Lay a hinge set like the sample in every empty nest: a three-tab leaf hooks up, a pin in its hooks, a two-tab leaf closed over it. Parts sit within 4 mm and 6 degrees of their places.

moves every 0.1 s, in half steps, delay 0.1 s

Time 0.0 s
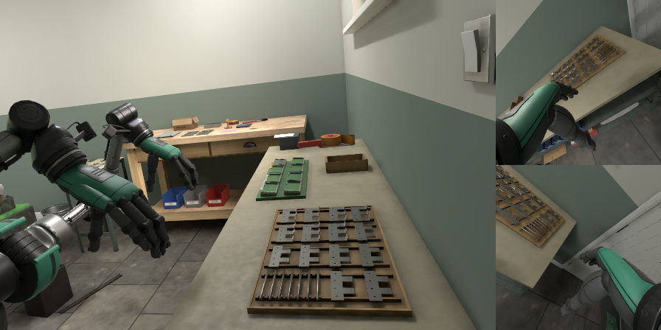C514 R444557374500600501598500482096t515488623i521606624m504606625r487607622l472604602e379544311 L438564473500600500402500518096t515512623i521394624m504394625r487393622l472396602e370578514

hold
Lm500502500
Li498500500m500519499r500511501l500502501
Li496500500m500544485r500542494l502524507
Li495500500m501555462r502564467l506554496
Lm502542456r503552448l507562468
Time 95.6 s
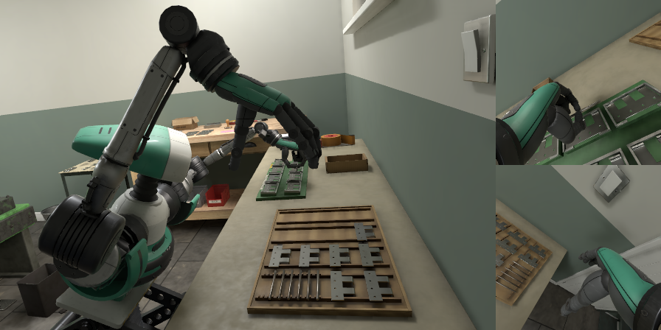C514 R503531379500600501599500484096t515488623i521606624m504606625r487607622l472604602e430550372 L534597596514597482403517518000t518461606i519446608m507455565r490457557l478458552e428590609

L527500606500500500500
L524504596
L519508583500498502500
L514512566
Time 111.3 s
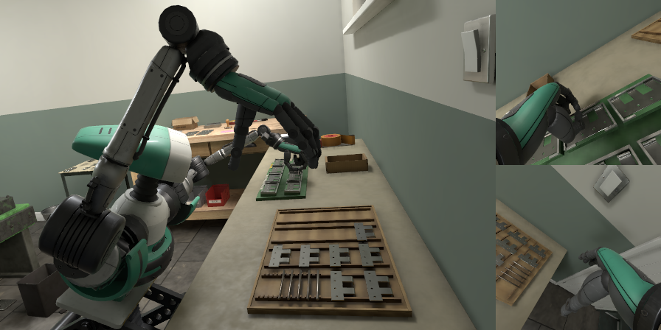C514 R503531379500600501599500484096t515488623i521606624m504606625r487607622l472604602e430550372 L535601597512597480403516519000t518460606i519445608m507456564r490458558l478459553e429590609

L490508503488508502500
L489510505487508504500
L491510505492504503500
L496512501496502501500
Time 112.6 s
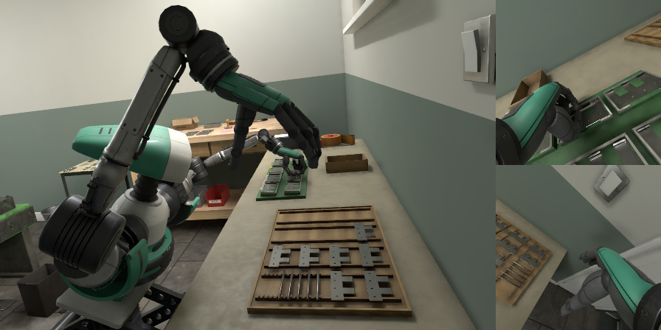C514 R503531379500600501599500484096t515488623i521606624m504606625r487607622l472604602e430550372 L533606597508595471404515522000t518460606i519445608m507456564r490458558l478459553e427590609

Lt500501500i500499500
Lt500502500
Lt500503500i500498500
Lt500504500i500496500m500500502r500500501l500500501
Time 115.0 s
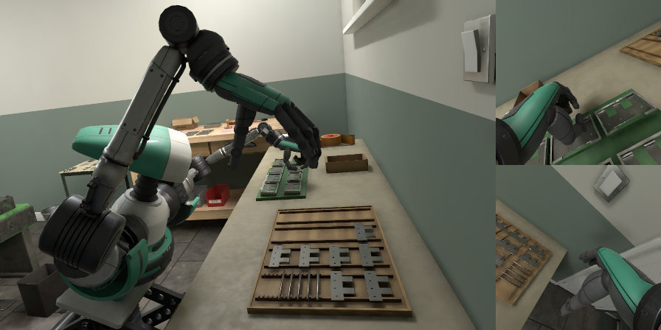C514 R503531379500600501599500484096t515488623i521606624m504606625r487607622l472604602e430550372 L534597585509595472404515522003t518466607i518440608m506457574r490460566l478461560e430589609

L476500392
L478500392502500498500
L478500392502500498500
L477500394502498498500
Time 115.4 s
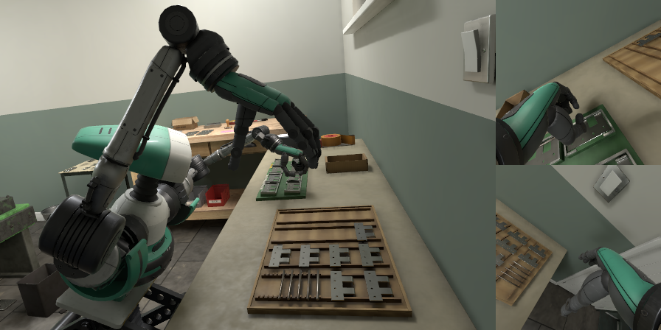C514 R503531379500600501599500484096t515488623i521606624m504606625r487607622l472604602e430550372 L530597562510596474404516522003t518466607i518440608m506457574r490460566l478461560e430588609

L477500394502498500500
L476498392504500501500
L478500392504500499500
Re500498500 L477500394504498499500e557476481
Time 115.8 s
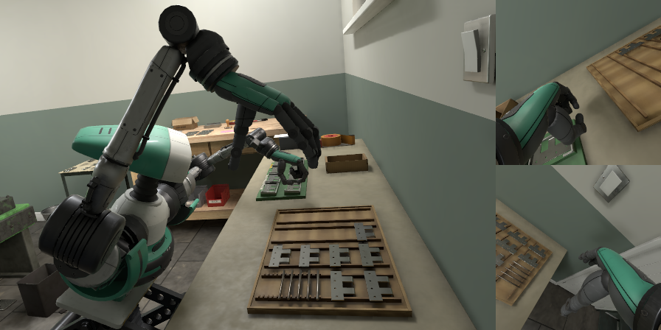C514 R503531379500600501599500484096t515488623i521606624m504606625r487607622l472604602e430550372 L525597536511597477404516521003t518466607i518440608m506457574r490460566l478461560e440586607

L477500394504498499500
L477496396
L477502394504500499500
L477500394504498499500
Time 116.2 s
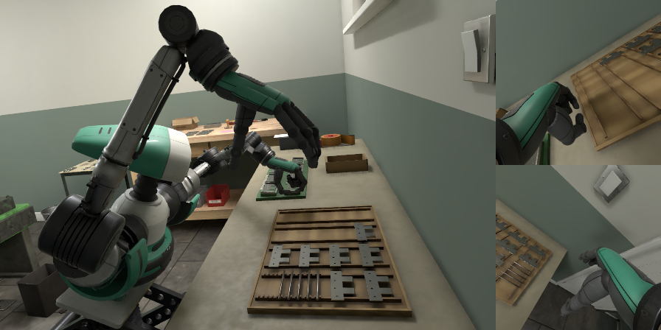C514 R503531379500600501599500484096t515488623i521606624m504606625r487607622l472604602e429550372 L522597517513597480404517521003t518466607i518440608m506457574r490460566l478461560e451581602

L477500394504498499500e579460436
L477500394504498499500e576456427
L477500394504498497500e571456418
L477498394504498497500
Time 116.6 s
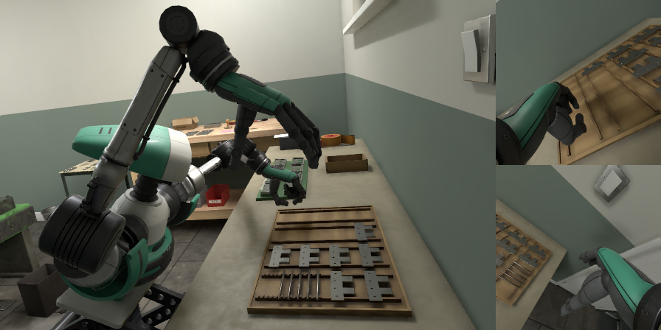C514 R503531379500600501599500484096t515488623i521606624m504606625r487607622l472604602e429550372 L517597491514598484404517520003t518466607i518440608m506457574r490460566l478461560e472570584

L477500394504498499500
L480500392504500499500
L479500394504500499500e538464390
L477500394504498497500e529466387
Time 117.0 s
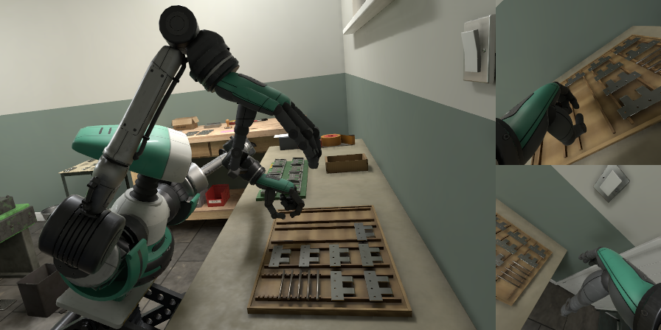C514 R503531379500600501599500484096t515488623i521606624m504606625r487607622l472604602e429550372 L513597468516598487404518520003t518466607i518440608m506457574r490460566l478461560e483563562

L477498394504498497500e519470385
L478500392504498499500e511480380
L480500392504500499500e501482385
L477500394502500496500
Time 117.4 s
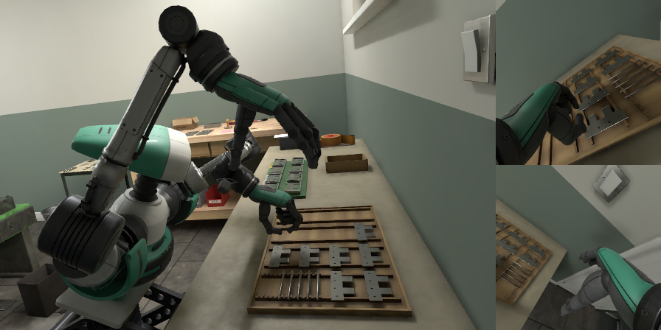C514 R503531379500600501599500484096t515488623i521606624m504606625r487607622l472604602e430550372 L509597448517598491403518519003t518466607i518440608m506457574r490460566l478461560e486559543

L477500396502500496500
L480506405502498498500
L484514419502498498500
L488520438e480504435
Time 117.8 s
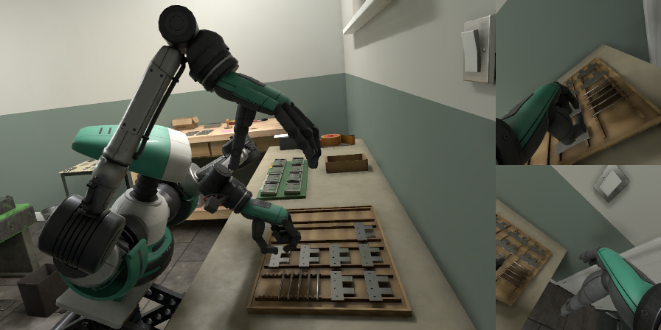C514 R503531379500600501599500484096t515488623i521606624m504606625r487607622l472604602e430550372 L505597426518598494404519518003t518466607i518440608m506457574r490460566l478461560e484558519

L490522454500500498500
L494518471502500498500
L496514483502500498500
hold
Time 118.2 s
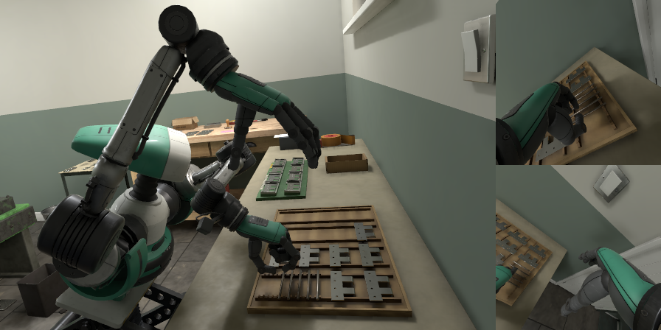C514 R503531379500600501599500484096t515488623i521606624m504606625r487607622l472604602e429550372 L503602416519598496404519518003t518466607i518440608m506457574r490460566l478461560e480559508

hold
hold
hold
L500512498
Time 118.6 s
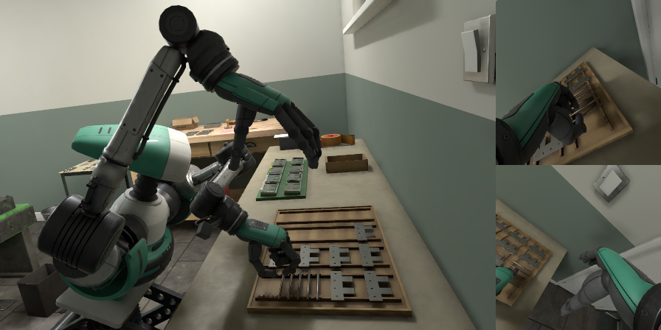C514 R503531379500600501599500484096t515488623i521606624m504606625r487607622l472604602e429550372 L503603415520598496404520518003t518466607i518440608m506457574r490460566l478461560e480559507

L502522496
L502524496
L500518498
L498512500
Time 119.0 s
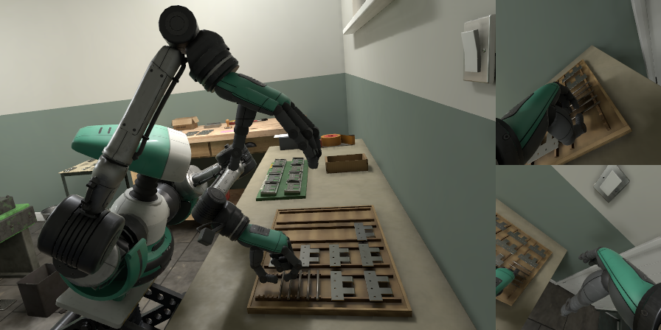C514 R503531379500600501599500484096t515488623i521606624m504606625r487607622l472604602e429550372 L503606414519598497404520518003t518466607i518440608m506457574r490460566l478461560e480561506

L498506500
L500502500
hold
hold
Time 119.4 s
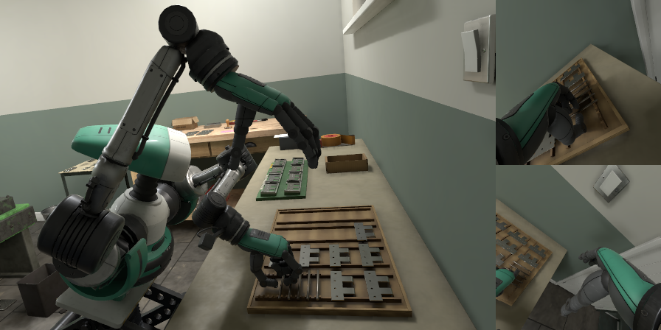C514 R503531379500600501599500484096t515488623i521606624m504606625r487607622l472604602e429550372 L503608414520598496404520518003t518466607i518440608m506457574r490460566l478461560e481562506

Lt499498500i500503500
Lt500496500i501505500
Lt500496500
Lt500497500i501505500
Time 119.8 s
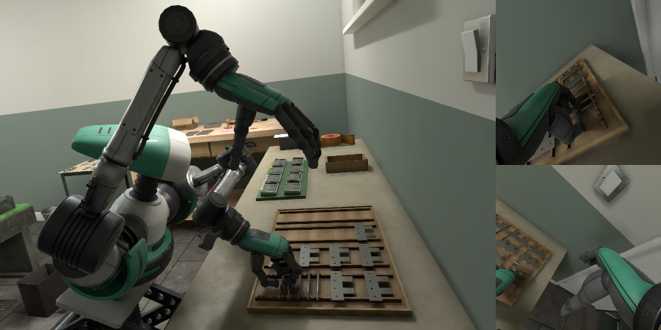C514 R503531379500600501599500484096t515488623i521606624m504606625r487607622l472604602e429550372 L503608414520598496404520518000t518464607i519443608m506457574r490460566l478461560e481562506

Lt500498500i500505500
hold
Lt500501499i500502499
Lt500499498i501504497m500500498r500500498l501500498
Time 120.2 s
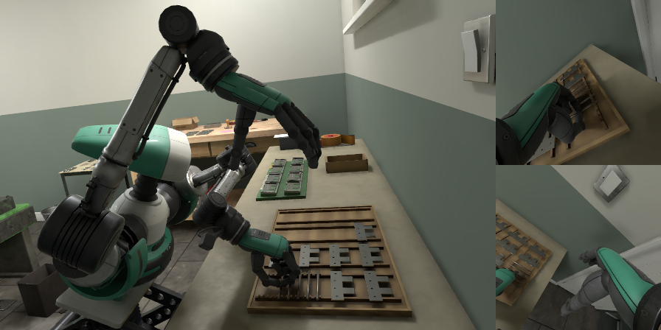C514 R503531379500600501599500484096t515488623i521606624m504606625r487607622l472604602e429550372 L503608414520598496404520518000t518462607i519447609m506457574r490460566l478461560e481562506

Lt500498498m500500497r500500497
L498494500t500497498i501505497m500500497l501500497
L498484502m500500497r500500497l501500497
L498470504i501504498m500500497r500500497
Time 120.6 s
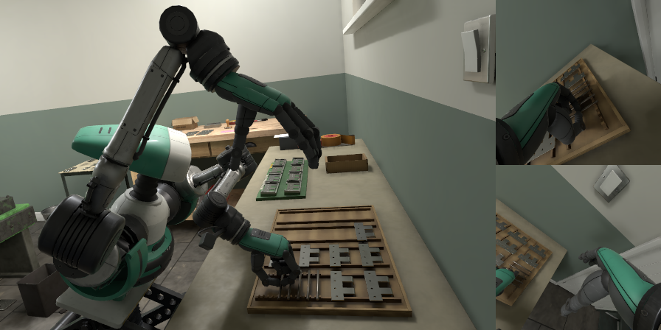C514 R503531379500600501599500484096t515488623i521606624m504606625r487607622l472604602e429550372 L503607414519598496404520518000t518463606i519447608m506457570r490460563l479461557e481562506

L501462510m500500497r500500497l500500498
L504460533m500500497r500500497l500500498e504478531
L504464559m500500497l500499498e513476558
L507476586e519480583
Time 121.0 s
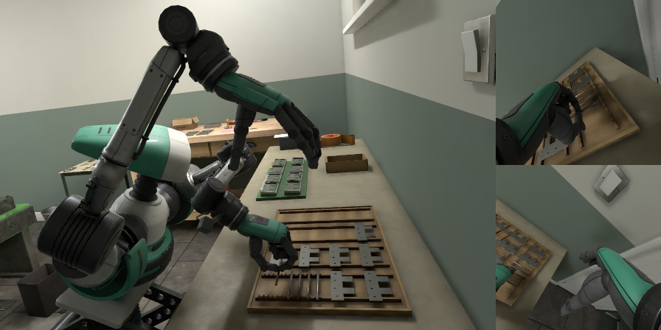C514 R503531378500600501599500484096t515488623i521606624m504606625r487607622l472604602e429550372 L504600419520598496404520518000t518462606i520448608m506456567r490460560l479461554e481559509

L511488604m500499498r499499499l500499499e523490602
L511494614500500502500e520498611
L509498614e513504615
L507500614500500502500r500499499l500499499e505510616
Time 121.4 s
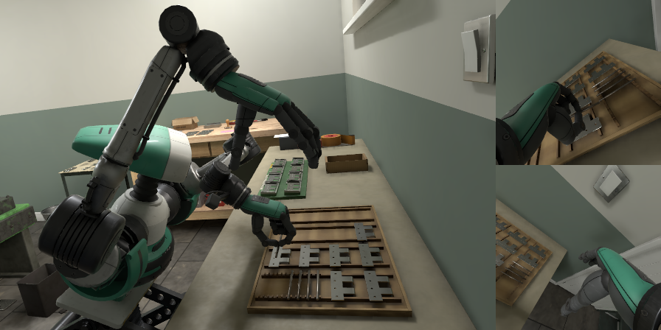C514 R503531379500600501599500484096t515488623i521606624m504606625r487607622l472604602e430550372 L505597441520598495404520518000t518462606i520448608m506456565r490459558l479460553e485556530

L509498614e494510620
L509500614500500502500e486518621
L509500614498500502500e476526620
L509500614e464528620
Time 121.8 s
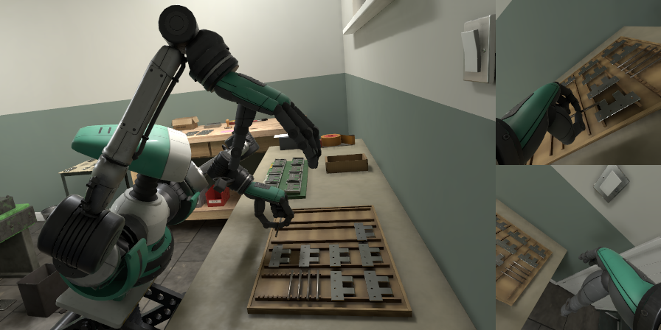C514 R503531379500600501599500484096t515488623i521606624m504606625r487607622l472604602e429550372 L507597465519598494404520518000t518462606i520448608m506455565r490458558l478459552e484559555

L511500614500500502500e452532619
L510498612498500502500e443542616
L510498612e432544608
L510500612498500502500e421548599
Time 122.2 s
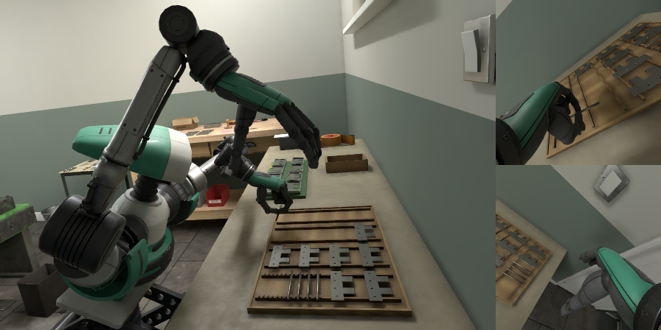C514 R503531379500600501599500484096t515488623i521606624m504606625r487607622l472604602e430550372 L509597492518598492404520518000t518462606i520448608m506455565r490458558l478459552e470569585

L510498612e412550589
L510500612498500502500e405554578
L512498612498500502500e399552566
L512498612498500502500
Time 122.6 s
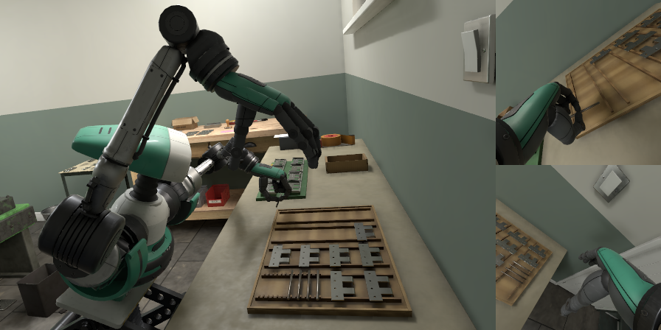C514 R503531379500600501599500484096t515488623i521606624m504606625r487607622l472604602e429550372 L511598516517598490403519518000t518462606i520448608m506455565r490458558l478459552e449580602

L512498612498500502500
L512498612
L512498612498500502500
L511498614
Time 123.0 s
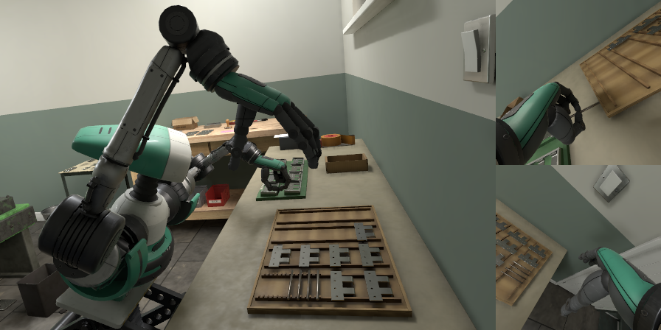C514 R503531379500600501599500484096t515488623i521606624m504606625r487607622l472604602e430550372 L513597540516598488403518518000t518462606i520448608m506455565r490458558l478459552e429589609

L511500614498500502500e437532506
L512498612t501496499r500499500e449528503
L512498612498502502500e460526497
L512496612e470518498
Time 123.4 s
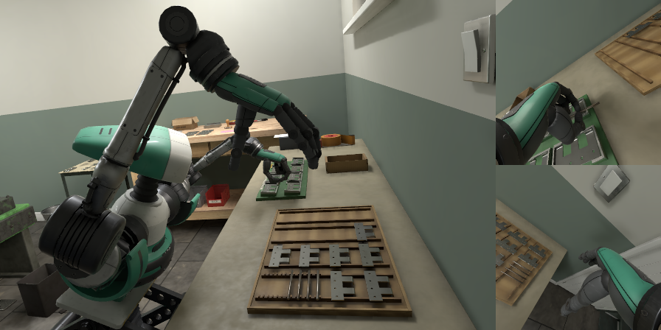C514 R503531379500600501599500484096t515488623i521606624m504606625r487607622l472604602e430550372 L515597564515598485403517518000t518462606i520447608m506455565r490458558l478459552e418595609

L511498614498500500500e482514498
L512498612
L512502612498500502500
L512498612
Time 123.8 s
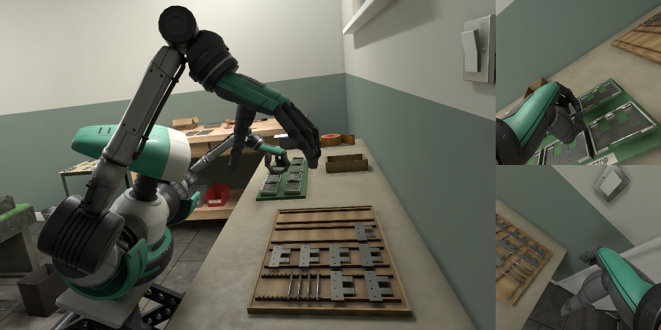C514 R503532379500600501599500484096t515488623i521606624m504606625r487607622l472604602e429550372 L517597585514598484403517518000t518462606i520447608m506455565r490458558l478459552e415597609

L511498614
L509498614500500500500
L510500612498500502500e530490500
L511504600e534492498
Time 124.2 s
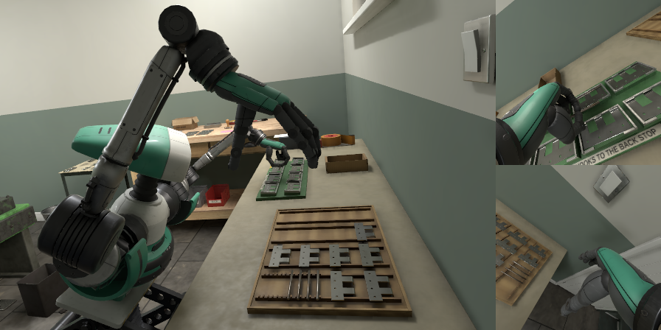C514 R503531379500600501599500484096t515488623i521606624m504606625r487607622l472604602e429550372 L518597610513597482403517519000t518462606i520447608m506455565r490458558l478459552e417595609

L509508588
L507510571500498500500
L503514553
L504512535500500500500
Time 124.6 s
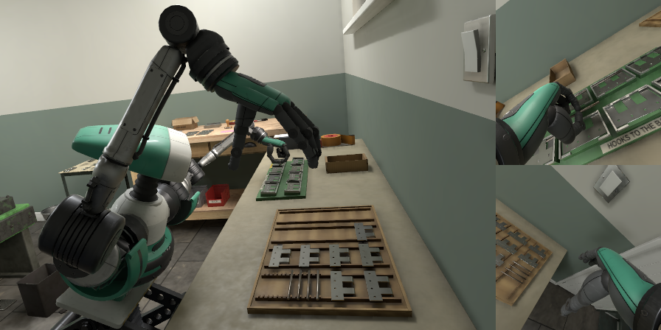C514 R503531379500600501599500484096t515488623i521606624m504606625r487607622l472604602e429550372 L520600628513597480403516518000t518462606i520447608m506455565r490458558l478459552e424593609

L501510522
L501506510
hold
hold
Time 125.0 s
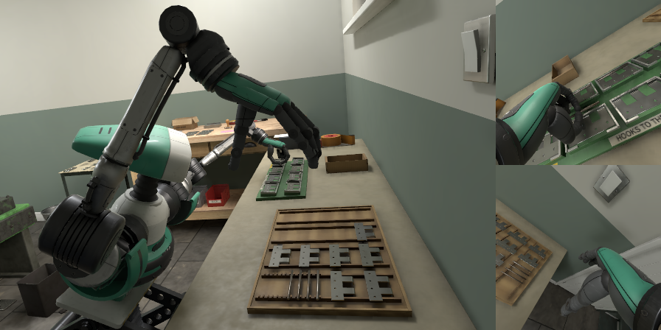C514 R503531379500600501599500484096t515488623i521606624m504606625r487607622l472604602e429550372 L520602631513597480403516519000t518462606i520447608m506455565r490458558l478459552e425592609

L496502501496504503500
L490508503491506505500
L490512501492506503500
L492512501494504501500
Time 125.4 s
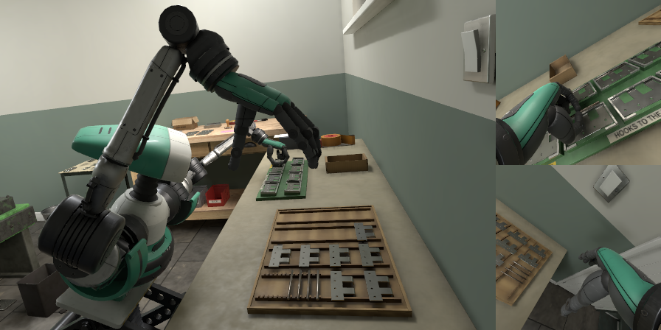C514 R503531379500600501599500484096t515488623i521606624m504606625r487607622l472604602e429550372 L519603631510597476403515521000t518462606i520447608m506455565r490458558l478459552e426592609

L494514501
L496516501
L498514500
L500508500
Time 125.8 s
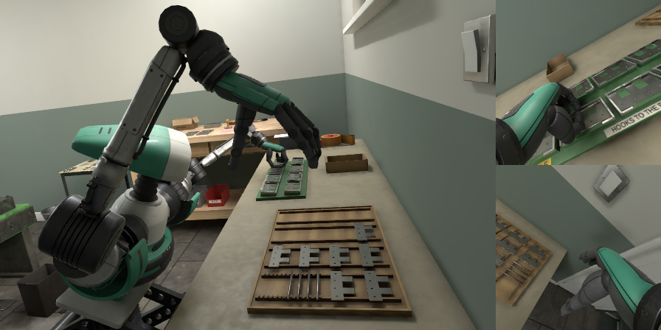C514 R503531379500600501599500484096t515488623i521606624m504606625r487607622l472604602e430550372 L518606631509596474404515522000t518462606i520447608m506455565r490458558l478459552e425592609

L500504500
hold
hold
hold
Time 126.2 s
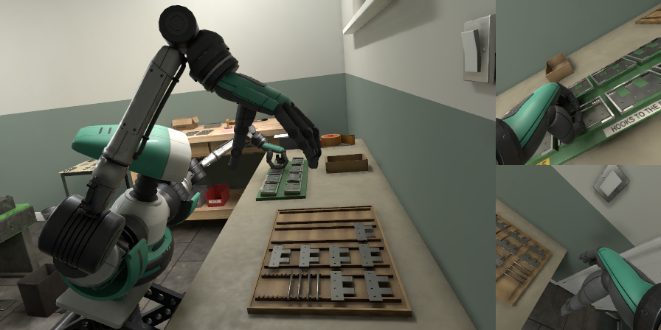C514 R503531379500600501599500484096t515488623i521606624m504606625r487607622l472604602e430550372 L518607631509596474404515522000t518462606i520447608m506455565r490458558l478459552e425593609

Lt501498499i500502499
Lt501500500i500501500
Lt500501500i500499500
Lt500502500i500498500
Lt500503500i500497500
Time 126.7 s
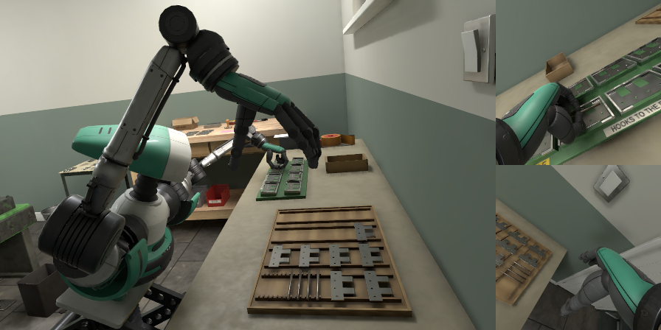C514 R503531379500600501599500484096t515488623i521606624m504606625r487607622l472604602e430550372 L518607631509596474404515522000t518463606i519447608m506455565r490458558l478459552e425593609

Lt500504500i500495500m500500501r500500501l500500501
Li499494500m500501505r500502503l501502503
Lt499501500m500500506r500502504
Lm500500506r500502504l500501502
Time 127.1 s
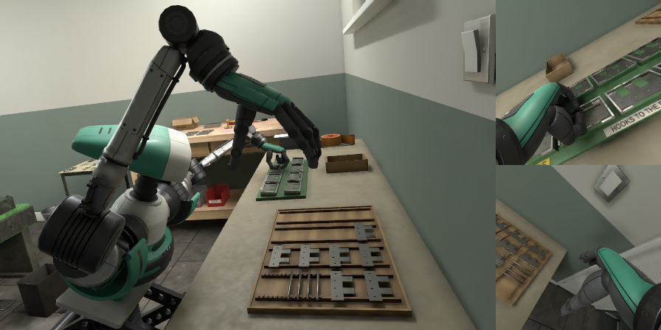C514 R503531379500600501599500484096t515488623i521606624m504606625r487607622l472604602e430550372 L518607631509596474404515522003t518467606i519440608m506456569r490459560l479461555e425593609

Lm500500505r500502503l500500502
L502500498r500500502l500500502
L509500495r500500502
L511500493l500500502
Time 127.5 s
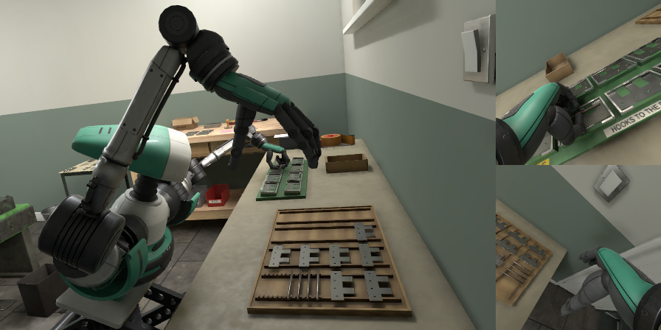C514 R503531379500600501599500484096t515488623i521606624m504606625r487607622l472604602e430550372 L518607631509596474404515522003t517466606i519440608m506456573r490461563l478461557e425593609

L511502495r500500502
L508500497l500500502
Lr500499501
L500494500
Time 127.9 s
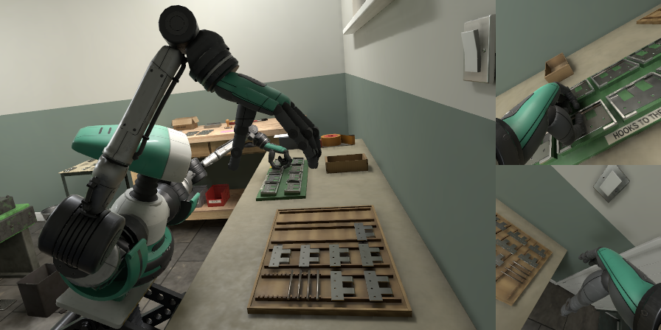C514 R503531379500600501599500484096t515488623i521606624m504606625r487607622l472604602e430550372 L520607630509596474404515522003t517466606i518440608m506456574r490460565l478461559e426592609

L498486500
L498476498
L499468494
L499464478
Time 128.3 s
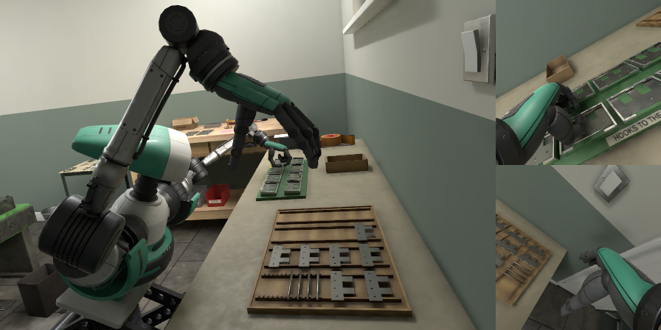C514 R503531379500600501599500484096t515488623i521606624m504606625r487607622l472604602e430550372 L520604630509596474404515522003t517466606i518440608m506456574r490460566l478461559e427591609

L496466451
L494476425
L491486402e466520502
L490494390e466522500
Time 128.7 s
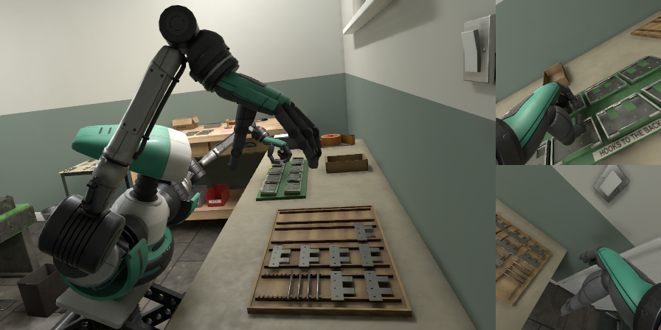C514 R503531379500600501599500484096t515488623i521606624m504606625r487607622l472604602e430550372 L519598615509596475404515522003t517466606i518440608m506456574r490460566l478461559e422593609

L491498386e472518500
L491498386500500498500e478512499
L489498386502500498500e484508500
Re500500498 L489498386e492504499
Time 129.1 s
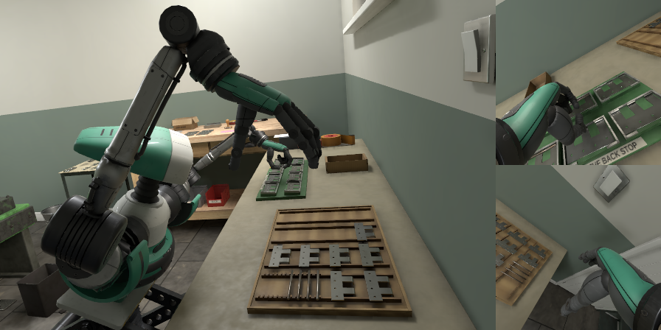C514 R503531379500600501599500484096t515488623i521606624m504606625r487607622l472604602e430550372 L518597591510597476404516521003t517466606i518440608m506456574r490460566l478461559e417596609

L491498386
L491500386500500498500
L491504386502500498500
L490500388502500498500
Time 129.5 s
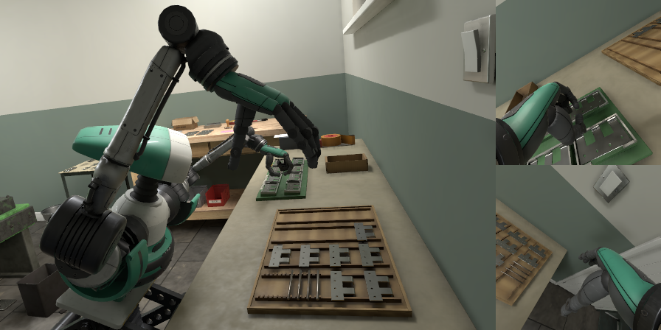C514 R503531379500600501599500484096t515488623i521606624m504606625r487607622l472604602e430550372 L517597566511597478404516521003t517466606i518440608m506456574r490460566l478461559e418595609

L490498388502500498500
L488500388504498501500
L490500388
L490500388502500498500
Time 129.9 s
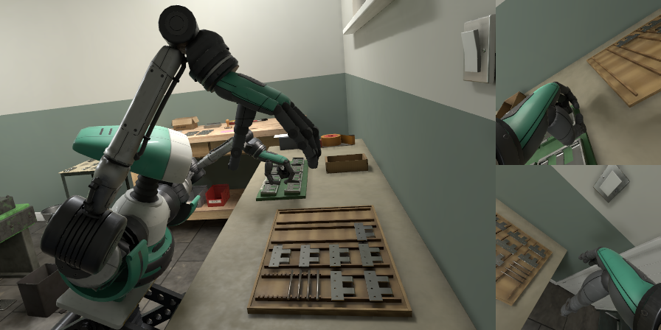C514 R503531379500600501599500484096t515488623i521606624m504606625r487607622l472604602e430550372 L515597546512597481403516521003t517466606i518440608m506456574r490460566l478461559e425591609

L490500388502500496500
L490500388502498498500e588462475
Re496496498 L490500388504498499500e593450466
L490500388e593446454
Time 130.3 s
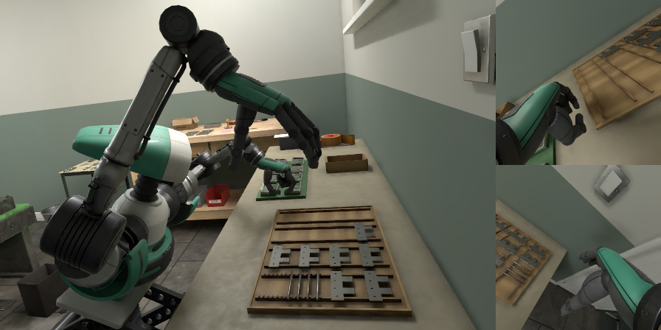C514 R503531379500600501599500484096t515488623i521606624m504606625r487607622l472604602e429550372 L514597518514598483404517520003t517466606i518440608m506456574r490460566l478461559e446582604

L490500388504498499500
L492500388504498499500
L490500388
L490500388502500498500e578450409
